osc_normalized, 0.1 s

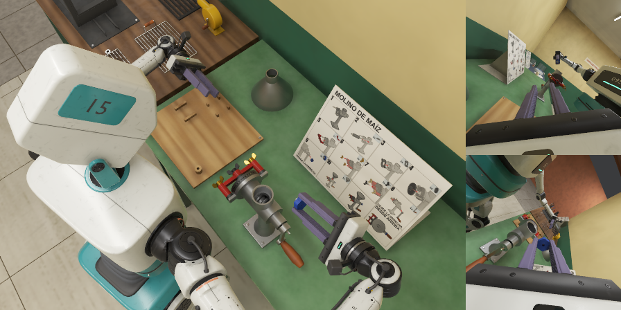R 314 -358 1117, 24 92 -30, 69 5 72, 30. L 504 109 999, -25 -97 0, -67 18 72, 32. Base. Camera -42 -536 2096, 33 36 -88, 62 -78 -9

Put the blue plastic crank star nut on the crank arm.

[-0.065, -0.084, -0.109, 0.106, 0.103, -0.033, 1.00, 0.000, 0.000, 0.000, 0.000, 0.000, 0.000, 0.49, 0.000, 0.000, 0.000]
